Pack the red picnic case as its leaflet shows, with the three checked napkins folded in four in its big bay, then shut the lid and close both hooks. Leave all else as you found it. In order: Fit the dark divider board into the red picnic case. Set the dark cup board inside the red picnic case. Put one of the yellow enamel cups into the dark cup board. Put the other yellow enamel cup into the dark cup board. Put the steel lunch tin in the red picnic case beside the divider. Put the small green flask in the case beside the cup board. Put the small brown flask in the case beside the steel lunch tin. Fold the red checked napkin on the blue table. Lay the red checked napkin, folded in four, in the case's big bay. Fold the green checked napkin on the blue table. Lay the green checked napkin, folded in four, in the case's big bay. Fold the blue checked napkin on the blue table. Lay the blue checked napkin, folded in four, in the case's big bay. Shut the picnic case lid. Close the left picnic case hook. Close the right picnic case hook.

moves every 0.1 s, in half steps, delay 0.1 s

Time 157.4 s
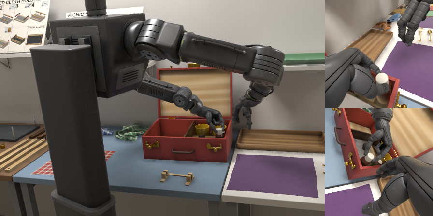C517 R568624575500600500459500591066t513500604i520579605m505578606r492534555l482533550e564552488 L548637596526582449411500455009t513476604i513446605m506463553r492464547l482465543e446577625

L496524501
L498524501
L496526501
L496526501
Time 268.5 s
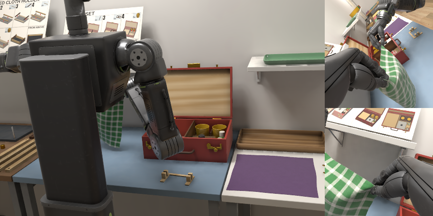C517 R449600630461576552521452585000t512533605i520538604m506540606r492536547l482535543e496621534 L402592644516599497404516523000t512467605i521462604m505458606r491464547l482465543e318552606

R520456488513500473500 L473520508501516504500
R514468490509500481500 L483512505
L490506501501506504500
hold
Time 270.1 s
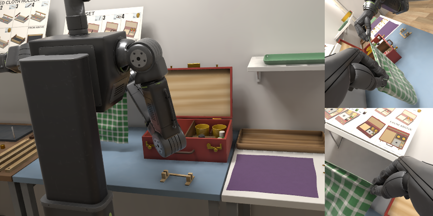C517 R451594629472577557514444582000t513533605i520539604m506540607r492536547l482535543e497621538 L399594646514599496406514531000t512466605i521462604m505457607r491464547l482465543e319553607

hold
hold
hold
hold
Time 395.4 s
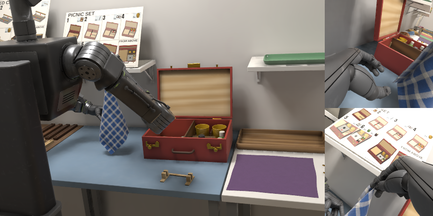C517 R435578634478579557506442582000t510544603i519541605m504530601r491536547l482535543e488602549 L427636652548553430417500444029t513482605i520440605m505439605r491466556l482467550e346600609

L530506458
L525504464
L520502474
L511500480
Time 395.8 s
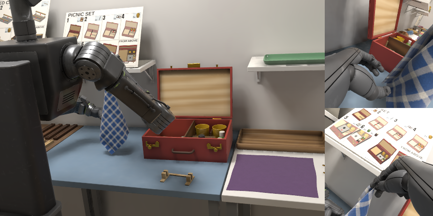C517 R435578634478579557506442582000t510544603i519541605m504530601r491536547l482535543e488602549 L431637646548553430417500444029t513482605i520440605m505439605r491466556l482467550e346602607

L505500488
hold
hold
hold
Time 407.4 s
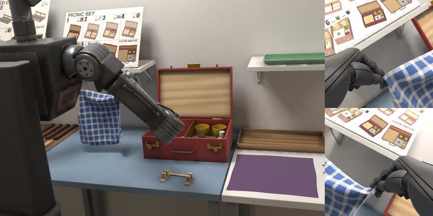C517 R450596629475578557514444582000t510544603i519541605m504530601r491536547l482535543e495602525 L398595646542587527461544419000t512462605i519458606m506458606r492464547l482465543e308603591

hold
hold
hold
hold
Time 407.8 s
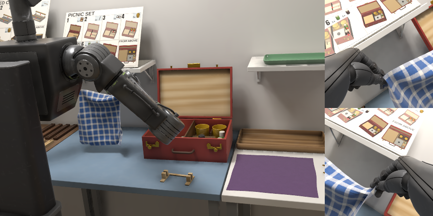C517 R450596629475578557514444582000t510544603i519541605m504530601r491536547l482535543e495602525 L398595646542587527461544419000t512462605i519458606m506458606r492464547l482465543e308603591

hold
hold
hold
hold
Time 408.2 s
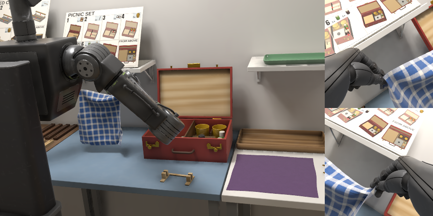C517 R450596629475578557514444582000t510544603i519541605m504530601r491536547l482535543e495602525 L398595646542587527461544419000t512462605i519458606m506458606r492464547l482465543e308603591

hold
hold
hold
hold
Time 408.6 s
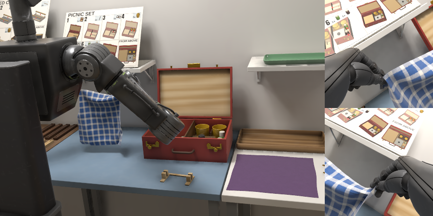C517 R450596629475578557514444582000t510544603i519541605m504530601r491536547l482535543e495602525 L398595646542587527461544419000t512462605i519458606m506458606r492464547l482465543e308603591

hold
hold
hold
R499500498500498500500 L497500497
R499500498500494500500
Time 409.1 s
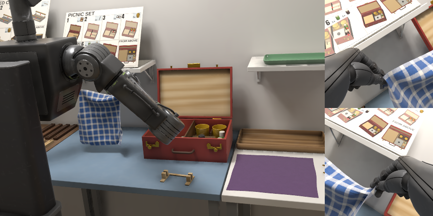C517 R450596629475578557514444582000t510544603i519541605m504530601r491536547l482535543e496602525 L398595646542587527461544419000t512462605i519458606m506458606r492464547l482465543e308603591

R502500499499486498500
R502500499498476494500 L498500499
R504498499498468492500 L496500499
R506500498498462492500 L494500500
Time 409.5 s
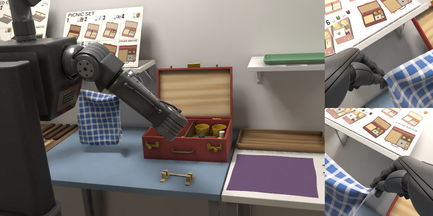C517 R450596629471579554504444583000t510544603i519541605m504530601r491536547l482535543e501597525 L398595646542587527461544419000t512462605i519458606m506458606r492464547l482465543e308603591

R506498498498458492500
R506498498498458492500 L493500498
R506498498496456493500 L493502498
R506498500496458493500 L493502498
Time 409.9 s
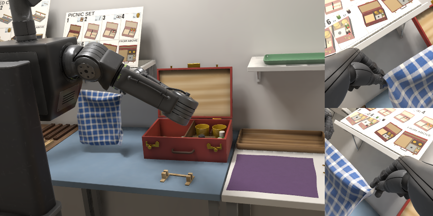C517 R450596629464581546483446582000t511544603i519541605m504530601r491536547l482535543e510585527 L397595646542587527461544419000t512462605i519458605m506458606r492464547l482465543e307602590

R506498500496458493500 L493502498
R508498500498458492500
R508498500498462494500 L494500500
R506498500498466494500
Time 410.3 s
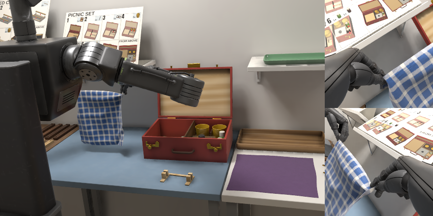C517 R451597629458584535463449577000t511544603i519541605m504530601r491536547l482535543e515573531 L396596646542587527461544419000t512462605i519458605m506458606r492464547l482465543e306602590

R502496499499472496500e504484520 L494500500
R499496498499478498500
hold
hold
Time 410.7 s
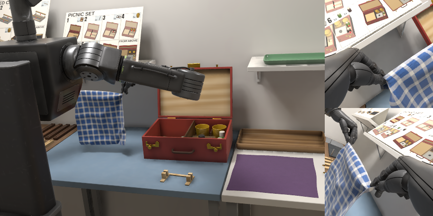C517 R451596629455585529452450572000t510544603i519541605m504530601r491536547l482535543e516571533 L396596646542587527461544419000t512462605i519458605m506458606r492464547l482465543e305602589

hold
R498498499
hold
hold
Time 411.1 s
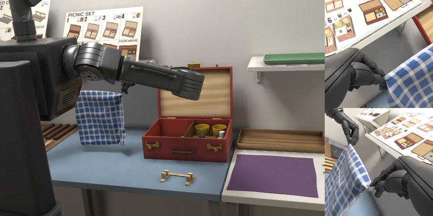C517 R451596629455584529452450572000t510544603i519541605m504530601r491536547l482535543e516571534 L395596646542587527461544419000t511463605i519459605m506458606r492464547l482465543e305602589

hold
hold
hold
hold
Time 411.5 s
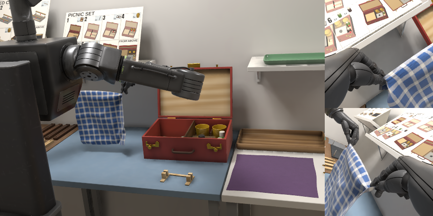C517 R451596629455585529452450572000t510544603i519541605m504530601r491536547l482535543e516571534 L395596646542587527461544419000t511463605i518459605m506458606r492464547l482465543e305602589

hold
hold
hold
hold
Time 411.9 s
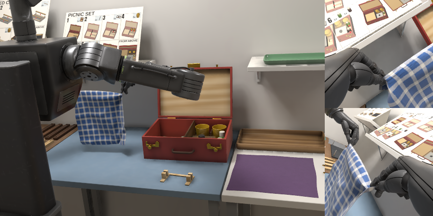C517 R451596629455585529452450572000t510544603i519541605m504530601r491536547l482535543e516571534 L395596646542587527461544419000t511463605i518459605m506458606r492464547l482465543e305602589

hold
hold
hold
hold
hold
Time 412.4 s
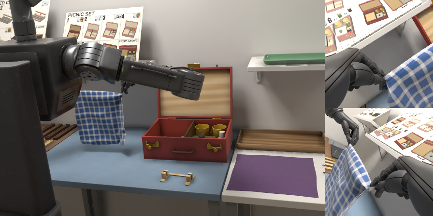C517 R451596629455585529452450572000t510544603i519541605m504530601r491536547l482535543e516571534 L395596646542587527461544419000t511463605i518459605m506458606r492464547l482465543e305602589

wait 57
R499502502 L499502502
R500508508499500498500 L500506506
R499516519 L501516516
R497524528498502499500 L501524527498502501500
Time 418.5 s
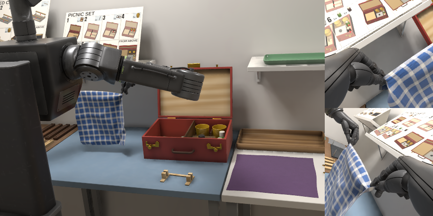C517 R451597630455585529451450572000t510544603i519541605m504530601r491536547l482535543e515572535 L396597647542587527461544419000t511463605i518459605m506458606r492464547l482465543e305602589

R496538530496504499500 L500538531
R494550524493506498500 L499550525497502503500
R491556507493506498500 L495556505497502503500
R488556487491508496500 L491556484495502505500
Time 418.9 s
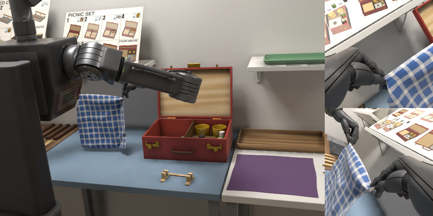C517 R451604634456586527453453574000t510544603i519541605m504530601r491536547l482535543e513575538 L396603651541588525460542419000t511463605i518459605m506458606r492464547l482465543e305603589

R484550465491508496500 L488550464495502505500
R481542449491508496500 L484542451493504506500
R481532439491508496500 L481532441
R478524436491508496500 L480526437493504504500
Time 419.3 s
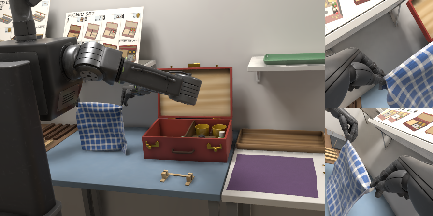C517 R449612628459588525455457579000t510544603i519541605m504530601r491536547l482535543e514576535 L394611645539590522457539418000t511462605i518459605m506458606r492464547l482465543e302603583

R477522434489508497500 L479522433495504504500
R477520434489508497500 L479522433493504506500
R477522434489508497500 L479524433
R478524436491508496500 L480526435493502506500
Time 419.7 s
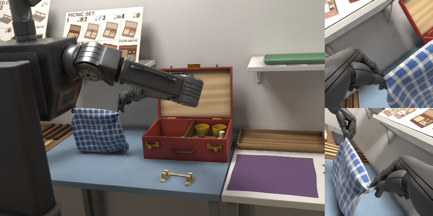C517 R445615618462590521458463583000t510544603i519541605m504530601r491536547l482535543e514576529 L391614635537591519455535418000t511463605i518459605m506458606r492464547l482465543e297602577

R478530438491508498500 L480530437493502504500
R479534440491508498500 L481534441493504506500
R479538441489506499500 L482538443
R480540443489506497500 L482540445495504505500
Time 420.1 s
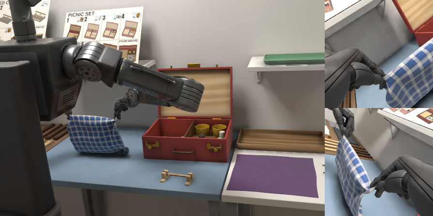C517 R442620609463591518461467586000t510544603i519541605m504530601r491536547l482535543e514578523 L388620626535592515453532418000t511463605i518459605m506458606r492464547l482465543e293601570

R480540443489508497500 L482542445493504504500
R480542443489508497500 L482542445493504504500
R482542443489508497500 L482542443493504506500e479484462
R482542443489508497500 L482542443493504506500e481484462
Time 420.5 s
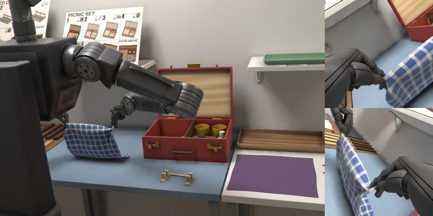C517 R439627600465593514465473589000t510544603i519541605m504530601r491536547l482535543e512581518 L385626617533594512451528418000t511462605i518459605m506458606r492464547l482465543e290599563

R482542445489508497500 L482542445493504506500e481484462
R480542445489508497500 L482542445493504506500e483486461
R481540449489508497500 L483540449e486486465
R483536453491508496500 L487536454495502505500
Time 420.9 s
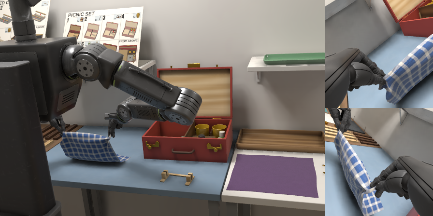C517 R437634592467594510468479592000t510544603i519541605m504530601r491536547l482535543e510584512 L382633609530595508448524418000t511463605i518459605m506458606r492464547l482465543e287597557

R488526464493506496500 L490528463495502504500
R490518474493504498500 L492520473
R496510485
L496506493
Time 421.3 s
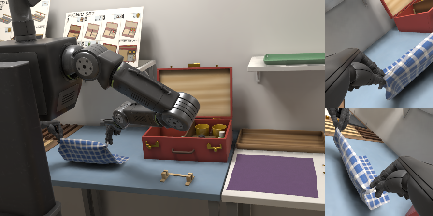C517 R435637587469595508471483594000t510544603i519541605m504530601r491536547l482535543e508586510 L381637604529596506447521418000t511462605i518459605m506458606r492464547l482465543e286596554

hold
hold
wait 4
R499500502499502498500 L501500504
R500502508497504497500 L503500510499500502500
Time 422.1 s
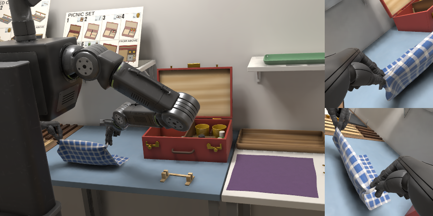C517 R435638587469595507471483594000t510544603i519541605m504530601r491536547l482535543e508586509 L381637604529596506447521418000t511463605i518459605m506458606r492464547l482465543e286596554

R501506516492508494500 L506502521495502505500
R503512526487512491500 L510506535491502507500
R506518536485514490500 L513508546488504508500
R510522541484514488500 L518512555486504510500
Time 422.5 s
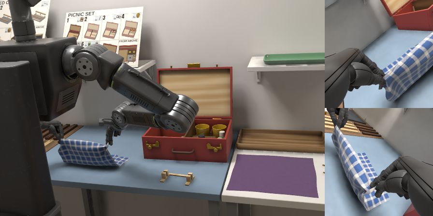C517 R436639589472596504474488596000t510544603i519541605m504530600r491536547l482535543e506590513 L382638607527596503446517418000t511463605i518459605m506458606r492464547l482465543e288598560

R514524542486512487500e484526546 L519514559484504511500
R516526541487512489500 L521518559484504511500
R518528541487510489500 L522522556482504511500
R518530541487510491500 L524526554483504513500
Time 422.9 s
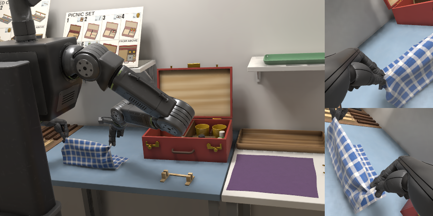C517 R438643596478597498480497598000t510544603i519541605m504530600r491536547l482535543e503594520 L384640616521598494444507418000t511462605i518459605m506458606r492464547l482465543e293601571

R517530539487510491500 L525530551483504513500
R515532537489510491500 L524532549483504513500
R514534534489510491500 L524536547482504511500
R514538534489510491500 L523540545482504511500
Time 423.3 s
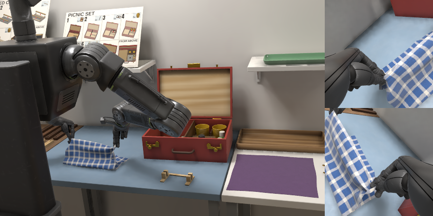C517 R441648602482598493486505599000t510544603i519541605m504530600r491536547l482535543e500598525 L388645624514598485442496419000t511462605i518459605m506458606r492464547l482465543e301604580

R513540532489510491500 L520542542484504511500
R513540532489510491500 L520546540485504513500
R513542530489510491500 L519548536485504513500
R512542528489510491500 L519550536485504513500
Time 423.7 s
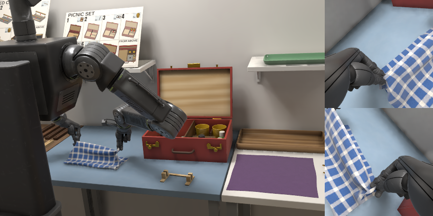C517 R443654607486598487491512599000t510544603i519541605m504530600r491536547l482535543e497601530 L391652631507597476441485421000t511463605i518459605m506458606r492464547l482465543e309606586

R511540526489510491500 L518548532484504511500
R510538522490508493500 L514546529486504510500
R509534516492508492500 L513540523488504510500
R506528513495506495500 L509534518490502507500
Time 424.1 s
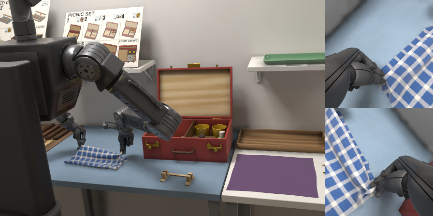C517 R445661611490598482497518598000t510544603i519541605m504530600r491536547l482535543e493603535 L394660636501594467440474424000t511462605i518459605m506458606r492464547l482465543e317607591

R503520510496504495500 L508524512493502506500
R502514506497502497500 L504516507
hold
hold
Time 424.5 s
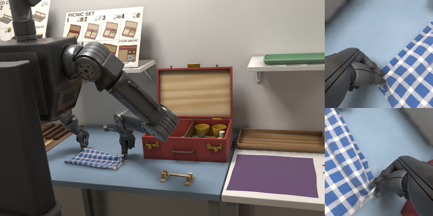C517 R446664613491598480499520598000t510544603i519541605m504530600r491536547l482535543e491604537 L395664638498593464440469426000t511463605i518459605m506458606r492464547l482465543e321608593

L500500500500500500500
hold
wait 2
R504500501 L502500501
R509500504 L509500504
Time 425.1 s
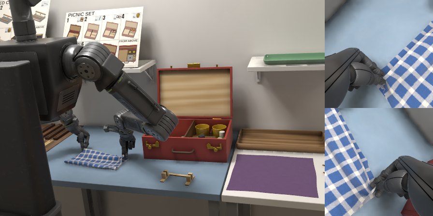C517 R446664613492597479499521598000t510544603i519541605m504530600r491536547l482535543e491604537 L395664638497593463440469426000t511463605i518459605m506458606r492464547l482465543e321608593

R512500507 L514500506
R513500509 L514500506
R510500507 L512500505
hold
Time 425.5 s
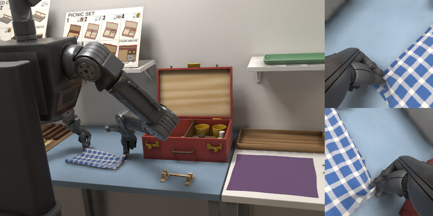C517 R448665614492597479499521598000t510544603i519541605m504530600r491536547l482535543e492604537 L397665639497593463440469426000t511463605i518459605m506458606r492464547l482465543e324608594

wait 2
R499498498
hold
Rt505517492m500499500
Rt504508496i499495497m501506502r500500501l500500501 L500498500t503485494i499506497m499505496r500501501l500500501
R500498500t503489501i501509501m502519504r500499502l500499503 L501498502t502504499i502492501m500493499r500502505l500501503
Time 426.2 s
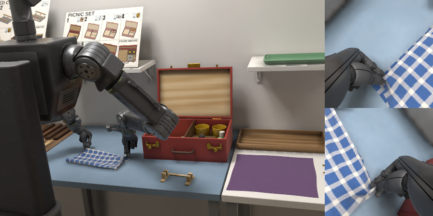C517 R448665615492597479499521598000t511545603i519541605m504531601r491536547l482535543e492604537 L398665639497593464440469426000t511462605i519459605m506457606r492464547l482465543e324608594

R502498501t502475502i501517501m502527505r500498507l501498506 L502498506t502517500i501487500m500483500r500501505l501502506
R503498503t501470503i501519501m501524505r500499504l500499504 L504496507t501521499i501481500m499483499r500501507l500501504
R505496503t502463504i500523501l500500502 L505494511t500518499i500486499l500500502
R505494505t501460504i499522500m501522508r500500502l500500501 L505492511t500508500i500493500m500496500l500500501
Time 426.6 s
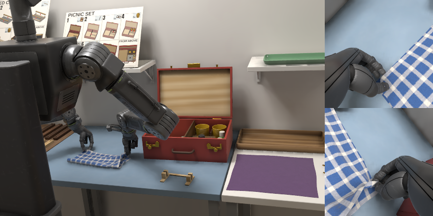C517 R449665615492597479499521598016t513526603i521558605m505552604r492535552l482533548e492604538 L398664641497593463440469426027t513480604i520441605m505440605r492466554l482467548e325608595

R505488505t500488501i499506500 L506488513t500502501l501500502
R504484505t499502501i500498501l501500501 L505484511t500499500
R503474503t499508501i500494501r500500501l501500501 L505476509t500499500
R501466502t499506500m500501500l500500501 L502466506
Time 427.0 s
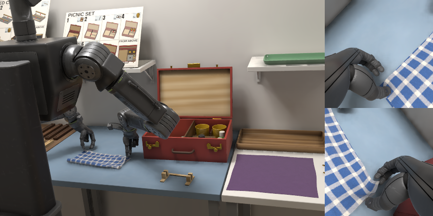C517 R449663616492597479499521598033t513515605i520562606m505560605r492535554l482533549e492603538 L399662643497593464440469426030t513482604i520439606m506439605r492466555l482467550e326607597

R501456502i500498500r500499501l500500501 L499456504
R499450502 L497448505e486480523
R499452502t500501500 L497452503e482476526
R496462501 L496462501e484476525
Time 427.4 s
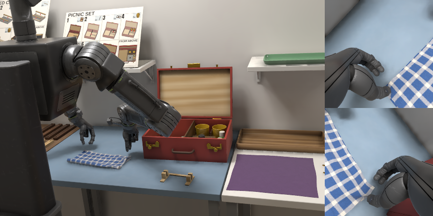C517 R450656617492598480500521598029t512518604i520560606m505560605r492534555l482533550e494601539 L399656644497593464440470426030t513482605i520439606m506439605r492466555l482467550e324605599

R498476499 L498476499e490482517
hold
hold
hold
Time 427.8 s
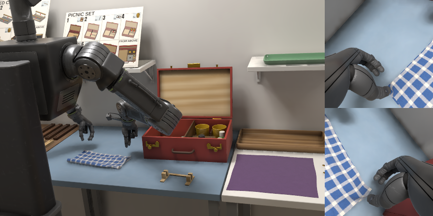C517 R449653617492597479499521598029t512518604i520560606m505560605r492534555l482533550e495600539 L399653644497593464440469426030t513482605i520439606m506439605r492466555l482467550e323603601

L499498498
hold
R498498499t500497500i500503500m500503500 L499498498t500503500i500498500m500498500
R496498501500498500500t500492500i500508500m500508500 L500498494500504500500t500508500i500492500m500492500
R494496502502494499500t500488500i500512500m500512500 L501498487502508499500t500512500i500488500m500488500
R490494507504486499500 L500496477506516498500
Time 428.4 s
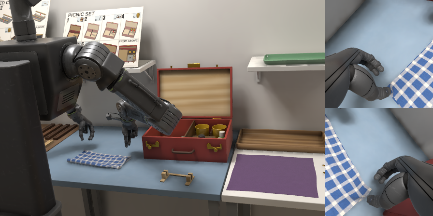C517 R449653617492597479499521598039t512514604i520565606m505566605r492534555l482533550e495600540 L399653644497593464440469426039t513486605i520435606m506434605r492466555l482467550e323603601

R484492511504478501500 L500494465507524496500
R479490514506470500500 L501492452511534495500
R476488517508466500500 L501492444511540495500
R474488520508462498500 L501492439513542494500
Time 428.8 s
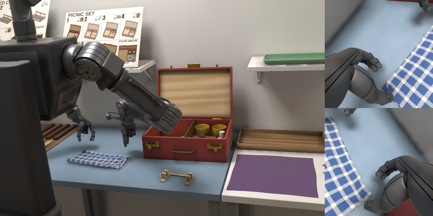C517 R447652619494598481488519597053t512506604i520572606m505573605r492534555l482533550e495600542 L399652639494595468430473434054t512494605i520427606m506427605r492466555l482467550e319603600

R474488520508460498500 L501492437513544494500
R474490520508460500500 L503492437513544494500
R474490520508460500500 L503494437513546494500
R471492516508460500500 L506496440510546493500
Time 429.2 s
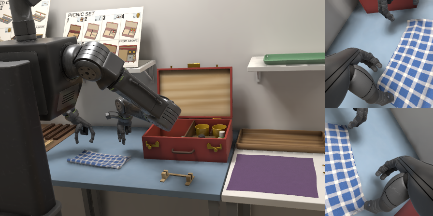C517 R443650622499599484468515594054t512506604i520572606m505573605r492534555l482533550e494598546 L399651630491597477416480450054t512494605i520427606m506427605r492466555l482467550e315602598

R469496515508460500500 L508496442510546493500
R468500513509460502500 L509500445510546493500
R468502511509460502500 L512502447510546491500
R467506509509460502500 L515506450510546491500
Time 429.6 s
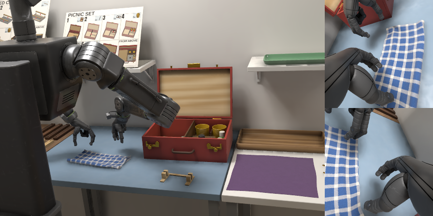C517 R439650625502599488448511585054t512506604i520573606m505573605r492534555l482533550e493597550 L400651621489598486405486471054t512494605i520427606m506427605r492466555l482467550e313602597

R465508508509460504500 L518508453507546490500
R464512506507458504500 L521510457507546490500
R464514504507460504500e489494528 L524512460507546490500
R463518502507460504500 L526516461507546490500
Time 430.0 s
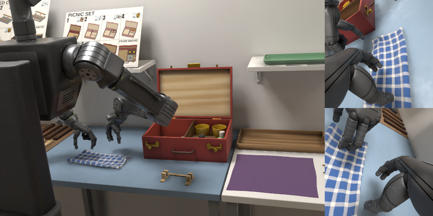C517 R434651627502600493431507572054t512506604i520573606m505573605r492534555l482533550e491597554 L403652614492599492401491495054t512494605i520427606m506427605r492466555l482467550e313602597

R461520503507460504500 L529516465507546490500
R461520501507460504500 L529518465505546488500
R461524501507460504500 L530522467505544488500
R462532496507464504500 L529530471506540490500
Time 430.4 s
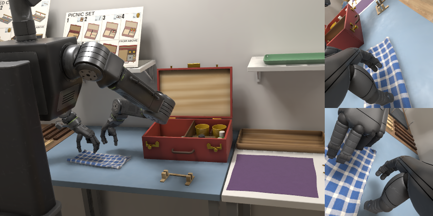C517 R428655627501600497417503556054t512506604i520573606m505573605r492534555l482533550e489597558 L408655609496600497402497519054t512494605i520427606m506427605r492466555l482467550e317603598

R467540495505468503500 L529536477504536493500
R473540493502478501500 L523536487503526495500
R481532493500486500500 L519532493501518498500
hold
